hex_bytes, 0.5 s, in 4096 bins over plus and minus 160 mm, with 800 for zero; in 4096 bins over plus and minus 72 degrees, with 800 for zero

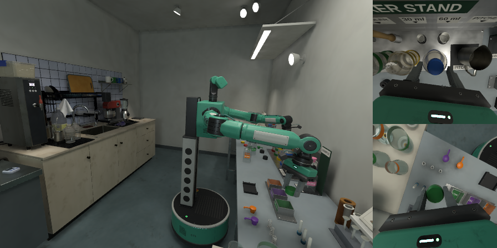R 453 393 623, -15 99 1, -30 -6 95, 43. L 858 413 1307, 19 98 -9, -46 1 -89, 64. Base. Camera 605, 1 20 98, 100 -4 0

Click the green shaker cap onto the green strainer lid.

3BCBF36628427BD548B4D4464B865581380076D643800800800
